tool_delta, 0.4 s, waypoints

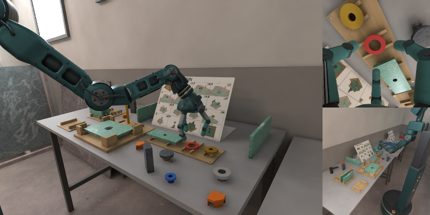R 99 301 700, 1 100 1, -98 1 21, 73, tips 0 -45 152, 39 23 152, -39 22 152. Base. Camera 383, -2 26 96, 100 7 0

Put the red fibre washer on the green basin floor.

R496499553499501499501t500500500i501500500m500501500 B500500500
